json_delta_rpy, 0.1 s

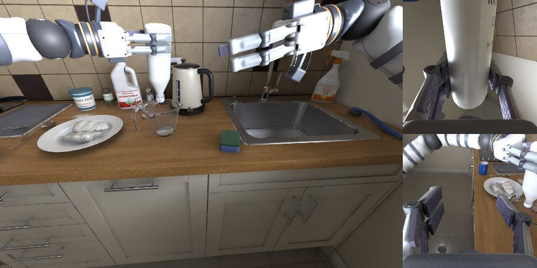R 402 -84 301, -2 97 -23, 100 2 2, 80. L 582 67 321, 50 -86 0, 82 48 30, 47. Camera 90 -7 322, 85 -6 -53, -7 -100 0

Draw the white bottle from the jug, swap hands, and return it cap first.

{"left": {"position": {"x": 0.4, "y": 0.0, "z": 0.2}, "rotation": {"roll": -0.1, "pitch": 0.2, "yaw": 0.0}, "grip": 0.30}}
